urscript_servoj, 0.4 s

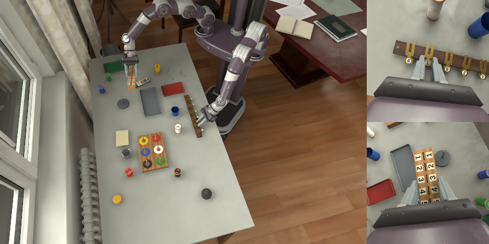R joints 33 53 8 71 50 46 75, 595 -384 144, 47 36 -81, 61 -79 0, 49. L joints 3 39 50 64 -87 -22 -127, 578 132 21, 46 -34 -82, -60 -80 0, 19. Torso joints 714. Base. Camera 1318 541 1373, -43 -31 -85, -58 81 0
servoj([0.5692, 0.9278, 0.1362, 1.2316, 0.8659, 0.8115, 1.3120]) # right
rq_move(121) # right
servoj([0.0503, 0.6786, 0.8754, 1.1111, -1.5207, -0.3760, -2.2252]) # left
rq_move(204) # left
set_torso([0.714])
set_base([0.000, 0.000, 0.0000])

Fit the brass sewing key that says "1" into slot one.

servoj([0.5701, 0.9252, 0.1368, 1.2339, 0.8676, 0.8119, 1.3098]) # right
rq_move(148) # right
servoj([0.0497, 0.6336, 0.8452, 1.1713, -1.5568, -0.3745, -2.1861]) # left
rq_move(255) # left
set_base([0.000, 0.000, -0.0001])
